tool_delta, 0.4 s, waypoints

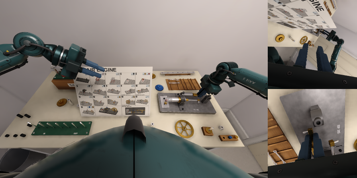R 414 514 384, -11 99 1, -4 0 -100, 7. L -140 277 322, 78 62 15, 55 -77 32, 21. Base. Head 0 50. Camera 594, 0 77 64, 100 0 0

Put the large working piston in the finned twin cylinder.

R496499502500500500493 L500500500501500500500 B500500500 E504498
